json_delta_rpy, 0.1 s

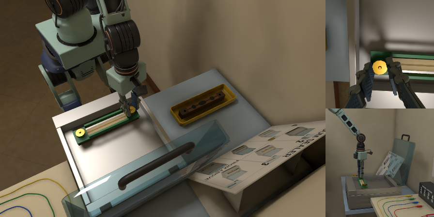R 414 -20 167, 0 1 -100, 16 -99 -1, 25. Base. Camera 820 -252 805, -43 39 -81, 63 77 4

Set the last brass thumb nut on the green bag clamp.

{"arm": {"rotation": {"roll": 0.0, "pitch": -0.5, "yaw": 1.7}, "grip": 0.27}}
